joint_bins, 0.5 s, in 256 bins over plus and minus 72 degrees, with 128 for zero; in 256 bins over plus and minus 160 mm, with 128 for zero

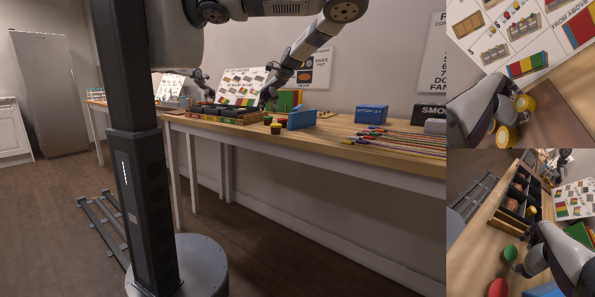R joints 62 80 -91 122 93 -37 -37, 383 -252 933, 0 0 -100, 36 93 0, 36, tips 15 12 124, 15 81 125, 6 43 74, -10 40 66, -21 39 60. L joints 63 39 -69 54 71 -43 1, 728 345 907, 0 0 -100, -98 20 0, 21, tips 15 -21 124, 15 -69 125, 7 -43 70, -10 -40 62, -21 -39 57. Torso joints 783. Base. Camera -541 -670 1069, 77 56 -30, 58 -82 -4

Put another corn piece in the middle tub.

128 128 128 128 128 128 128 95 128 128 128 128 128 128 128 128 128 128 128 128 128 128 128 128 131 127 136 125 126 134 17 128 135 129 127 121 130 128 127 125 128 127 126 127 127 126 128 128 128 128
